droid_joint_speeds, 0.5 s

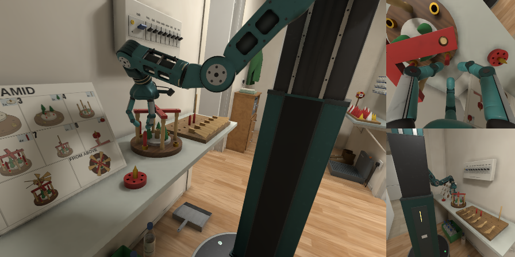R joints 63 30 74 -42 -105 -95, 224 -434 891, -1 1 -100, 93 36 0, 33, tips 0 -25 152, 22 13 152, -21 12 152. Torso joints 738. Base. Camera 623 119 1112, -74 -59 -32, -65 75 9

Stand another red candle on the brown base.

[-0.31, -0.44, 0.71, -0.03, -0.08, -0.28, 0.77, 0.000, 0.000, 0.000, 0.000, 0.000, 0.000, 0.000, 0.000, 0.000, 0.000, 0.000, 0.000, 0.000]
